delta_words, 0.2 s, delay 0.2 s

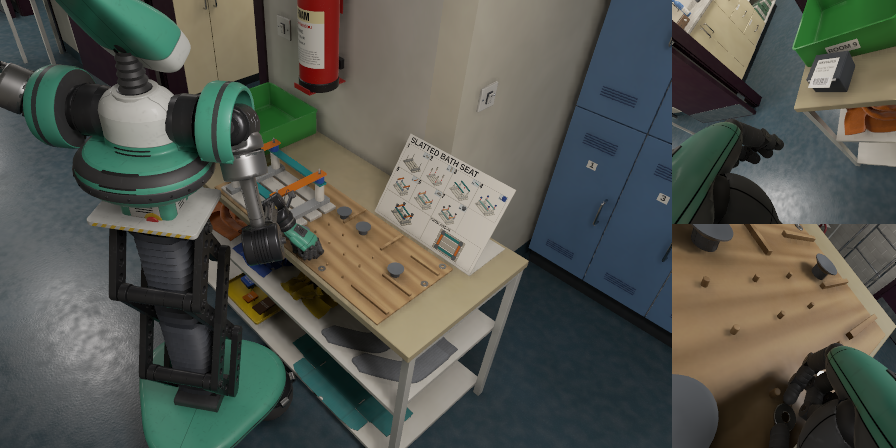R -73 1216 1267, 0 100 0, 94 0 -35, 10, tips 18 29 107, 18 64 108, 6 44 72, -10 40 64, -22 39 57. L -754 889 1510, 0 100 0, -17 0 -99, 96, tips 15 12 123, 21 -106 124, 4 -106 125, -13 -107 122, -28 -104 102. Base. Camera 1220, 1 65 76, 100 -2 0

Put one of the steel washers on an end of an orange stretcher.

R left 1 up 19 tipaway 0 close 10t500503499i501496499m500500495r500501496l501501497 L right 0 B500500500
